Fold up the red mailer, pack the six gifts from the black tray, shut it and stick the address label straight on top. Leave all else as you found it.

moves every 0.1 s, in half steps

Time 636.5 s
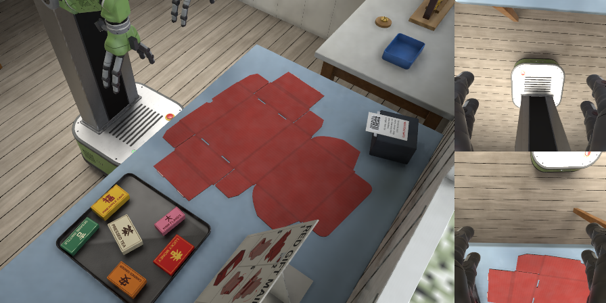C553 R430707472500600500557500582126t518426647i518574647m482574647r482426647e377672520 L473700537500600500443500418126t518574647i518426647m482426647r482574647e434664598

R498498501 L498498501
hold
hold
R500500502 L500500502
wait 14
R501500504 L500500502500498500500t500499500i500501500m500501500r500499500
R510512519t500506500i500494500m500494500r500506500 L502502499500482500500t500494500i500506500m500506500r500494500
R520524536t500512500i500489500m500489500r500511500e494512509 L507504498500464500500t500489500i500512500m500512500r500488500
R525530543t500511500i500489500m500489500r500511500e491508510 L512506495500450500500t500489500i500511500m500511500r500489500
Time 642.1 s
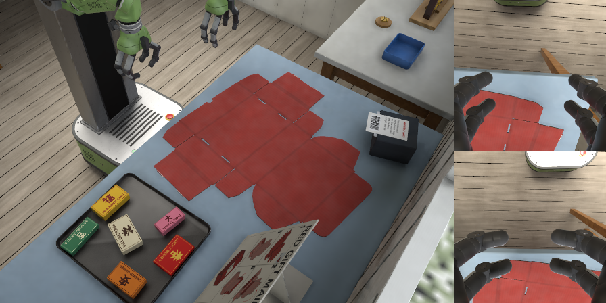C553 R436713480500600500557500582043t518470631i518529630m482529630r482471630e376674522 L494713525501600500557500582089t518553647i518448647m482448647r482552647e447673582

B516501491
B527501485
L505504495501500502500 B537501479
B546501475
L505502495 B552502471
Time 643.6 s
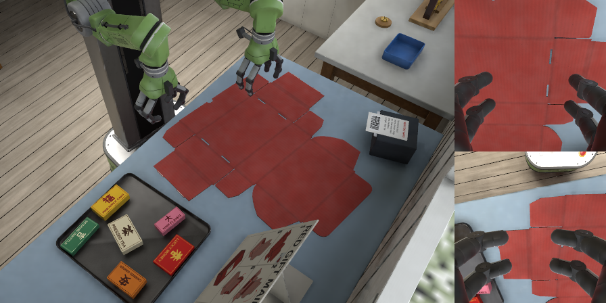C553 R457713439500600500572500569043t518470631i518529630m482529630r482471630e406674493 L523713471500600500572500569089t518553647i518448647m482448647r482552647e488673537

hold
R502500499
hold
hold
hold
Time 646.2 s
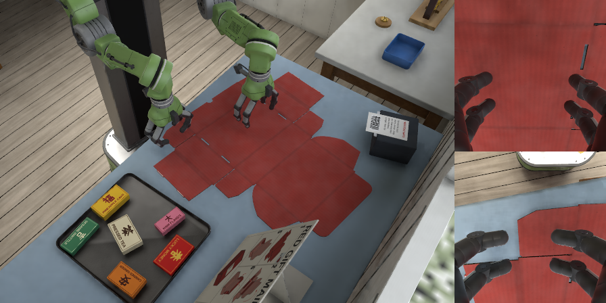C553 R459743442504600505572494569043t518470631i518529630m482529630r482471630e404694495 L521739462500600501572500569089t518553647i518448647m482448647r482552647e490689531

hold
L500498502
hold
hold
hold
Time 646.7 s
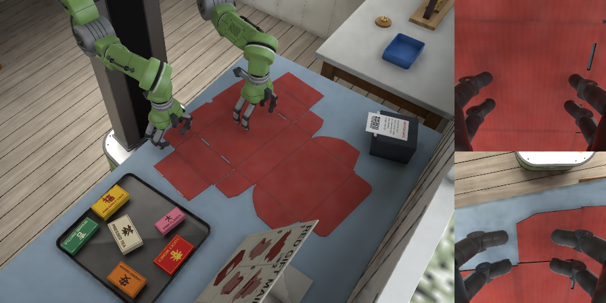C553 R459744443505600505572493569043t518470631i518529630m482529630r482471630e404695495 L521741462500600500572500569089t518553647i518448647m482448647r482552647e490689531

L500512500
R500500502 L500524500
R500510502 L500528502
R501520502 L500522502
R502524500 L499518504
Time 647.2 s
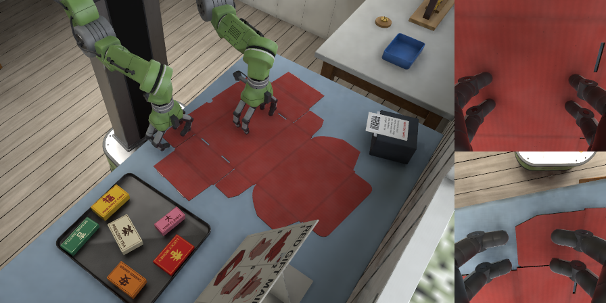C553 R459747443505600505572493569043t518470631i518529630m482529630r482471630e404695495 L521744461500600499572500569089t518553647i518448647m482448647r482553646e490690531

R502524499 Li500499500m500499500
R502516499 L500518502
R501508502
R505508505r500499501
R510508511i500501501m500501501 Lm500498500
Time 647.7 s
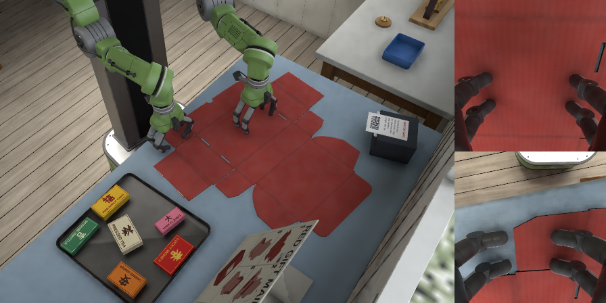C553 R459748443505600504572494569043t518470630i518529630m482529630r482470630e404696495 L521744461500600499572500569089t518553647i518448646m482448647r482554646e490690531

R513508513
R513508515t500500501 Li500498501
hold
R504508507i500502501r500500501 Lm500497500r500498501
R504502507i500497499m500497499r500504499 Lt500500499i500497501
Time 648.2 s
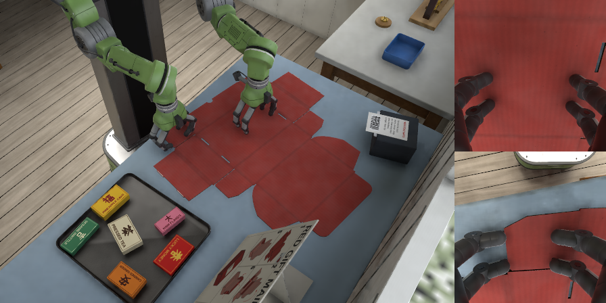C553 R461748444505600504572494569046t518468631i518529630m482529631r482468630e404696495 L521744461500600499572500569088t518553647i518449646m482447647r482554646e490690531

R504496507t500504500i500494499m500494499r500507499
R505490505i500494498m500494498
R505486505t500504498 Li500496500m500501500r500497501
R505480505t500504498i500498499m500498499r500507498 Lt500500501r500496501
R506478508t500505498i500497500m500497500r500508498
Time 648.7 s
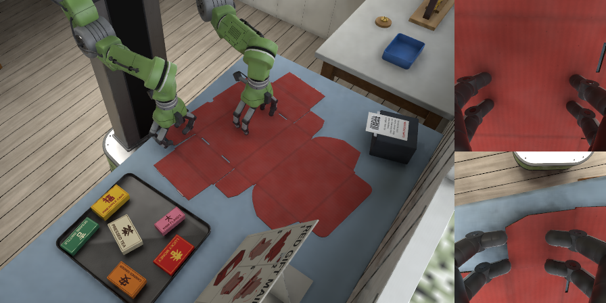C553 R461745445505600504572493569038t518469630i518523628m482523629r482470630e404696495 L521744461500600499573500569090t518553646i518447646m482446647r482555646e490690531

R508476508t500504499i500499500m500499500r500506498 L499518506m500501500
R512476511t500502500i500501501m500501501r500504499 Lr500495501
R512476511t500498501i500507502m500507502r500501500 Lm500502500
R512478511i500508502m500508502 Li500498501r500494501
R512482511
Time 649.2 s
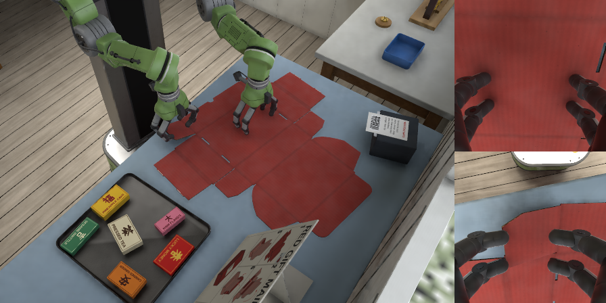C553 R463739447505600504572493569042t518471630i518528630m482528631r482466632e405694495 L521744461500600499573500569090t518553647i518446646m482447646r482554646e490690531

R510486509r500505498
R507490506i500501500m500501500r500507498 Lt500500499i500499501r500494501
Rr500508498
Rr500509498 Lm500500501r500493501
Rr500509498 Lm500499500
R500504500t500497501i500503501m500503501r500507499 L497518505502498500500t500500501i500500501
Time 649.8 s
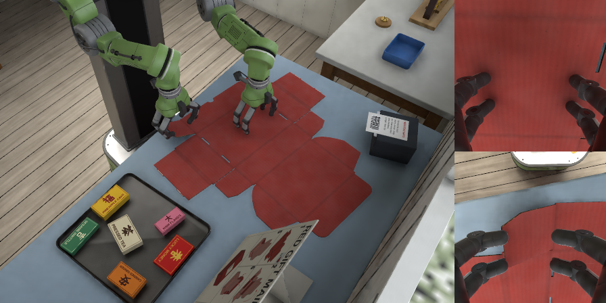C553 R464738447505600504572494569044t518470631i518530631m482530631r482466631e405693494 L521744461500600499573500569090t518552646i518446647m482447647r482554646e490690531

R487520487503498497500t500496502i500505503m500505503r500505502
R475536474505498495500i500504503m500504503r500505503
R477544476r500503502 Lr500492502
R488540489r500497501 Li500501501
R500526500r500495500 Lm500501500
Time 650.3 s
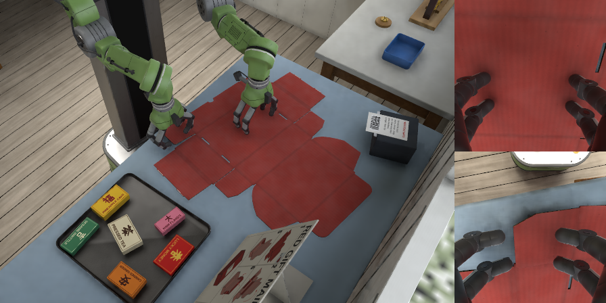C553 R460746444507600507572490569052t518466633i518534634m482534634r482470634e404696495 L521744461500600499572500569090t518552647i518446647m482447646r482554647e490690531

R507508506t500499501 Lr500492501
R510500511 Li500502501
R511500513
R510500509
R505496505
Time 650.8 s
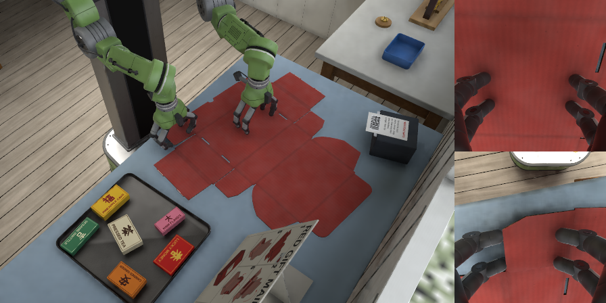C553 R462747446507600506572491569054t518465634i518535634m482534634r482464634e404696495 L521744461500600499572500569090t518553647i518446647m482447646r482554647e490690531

R505486505t500501500 Lr500491501
R507474506 Li500503501
R512462511t500502500r500503500
R519454517
R528452527t500503500r500504500 Lr500490501
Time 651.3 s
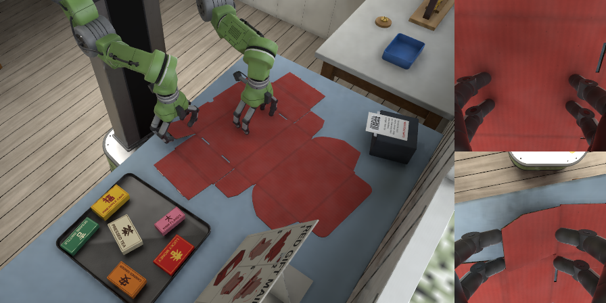C553 R464739447507600506572491569055t518464634i518535634m482534634r482463634e405694495 L521744461500600499572500569090t518553647i518446647m482447646r482554647e490690531

R538456538 Li500503500
R545466544r500504499
R547478544 Lr500490501
R547492544r500502500 Li500504501
R545502544502500499500t500499500
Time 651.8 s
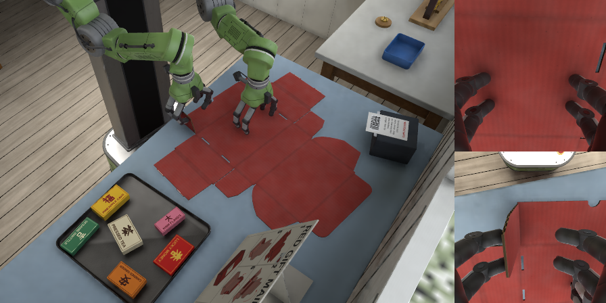C553 R475732458507600506572491569052t518467634i518535634m482534634r482467633e408692493 L521744461501600499572500569090t518553647i518446646m482447646r482554647e490690531

R542512541508500494500 Lr500489500
R538520538513500487500 Lt500501499
R533528533516500485500e495516503 Li500505502r500489501
R526532527514500485500r500499500
R518534519509500490500 Lr500492501
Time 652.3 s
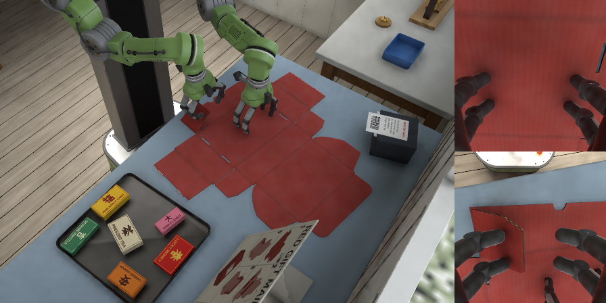C553 R484738467515598515570479568053t518466634i518534634m482534634r482467634e409696493 L521744461500600499572500569091t518553646i518446647m482447646r482551646e490690531

R514532512 Li500505501r500492501
R509524506
R505516503 Li500506501
Lt500499501r500493502
R498498501t500502497i500497497m500497497r500502497
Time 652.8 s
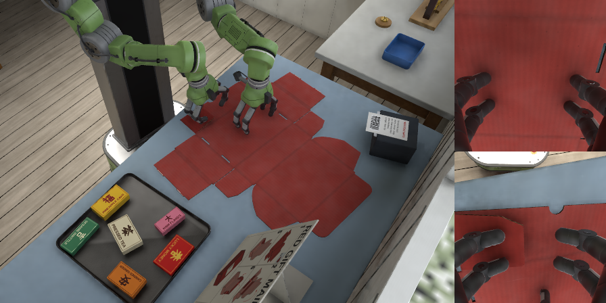C553 R486743469517597516570476567053t518466634i518534634m482534634r482466634e409698493 L521744461500600499572500569091t518553646i518446647m482447646r482552646e490690531

R496470499t500503499i500496499m500496499r500503499
R494438492498500501500t500508498i500488497m500488497r500511497 Lr500493501
R491412469497500503500t500514495i500479493m500479493r500520493 Lr500494501
R484406445497500505500t500517491i500475485m500475485r500525485
R480430411497500505500t500495500i500508501m500508501r500493501 Li500506501
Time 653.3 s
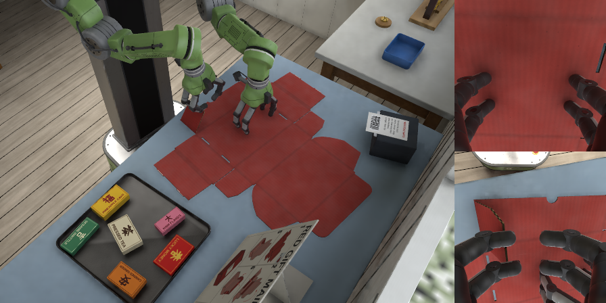C553 R484727463516598515570478568016t518481627i518513625m482513625r482486625e412692491 L521744461501600499572500569090t518553647i518447647m482447646r482552647e490690531

R484468422497500505500
R493492459
R500500492 Lr500495501
Rt500499501
R501500502500500500500 L500500500500500500500
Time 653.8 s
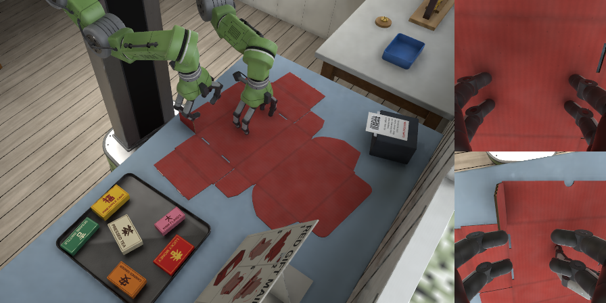C553 R482723453514598514571481568044t518470631i518529631m482529631r482471631e415688488 L521744461501600499572500569089t518553647i518447646m482447646r482552647e490690531

Rt500501500r500499500
R500500500t500500499
L499502504i500500501r500501500
Li500499500
R500500492 L499504506r500502500
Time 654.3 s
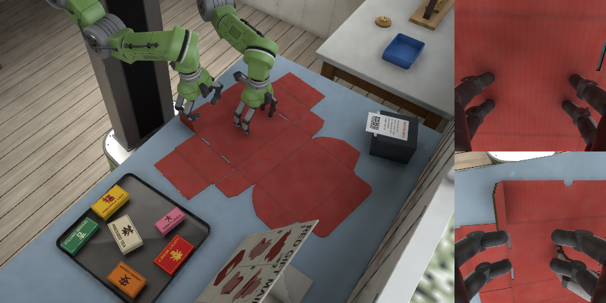C553 R482723453514598514571480568044t518470630i518530631m482530631r482470631e415688488 L522744461500600499572500569086t518553647i518450647m482447646r482549647e490690531

R508506432495500503500 L496512507i500498499r500503499
R519512371492500506500 L495520511r500504499
R534522350492500506500 L496522509501498502500i500498499
R547530363493500504500 Li500498500r500504499
R554534377493500504500 Lr500505500
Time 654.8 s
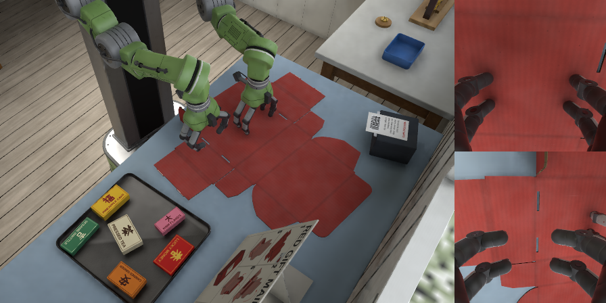C553 R488728426510599511571486569044t518470630i518530631m482530631r482470631e428685472 L521744461501600499572500569088t518553647i518449646m482448646r482551646e490690531

R555534384493502504500 Li500497501
R550542393491502504500 Lr500505501
R542548411491500502500 Li500496502m500499501
R528554445494500501500 L496520509502500500500r500506501
R512552474494500501500 Lt500500499i500495501
